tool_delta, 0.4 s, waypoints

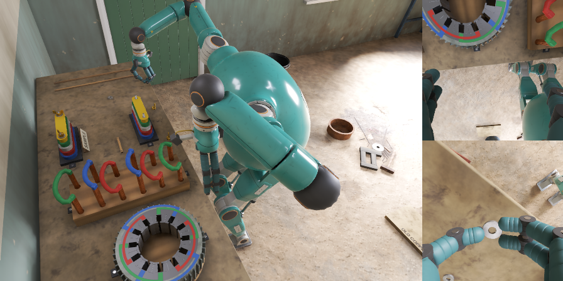R -310 801 1231, 0 100 -1, 90 0 -43, 15, tips 0 -18 130, 12 14 130, -12 14 131. L 2 575 491, 0 100 0, -25 0 97, 126, tips 0 75 145, 12 -74 147, -12 -74 147. Base. Camera 846, 2 70 71, 100 -3 0

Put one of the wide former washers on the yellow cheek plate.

R394577416499501463485t500502498i500497499m500497499 L500500500
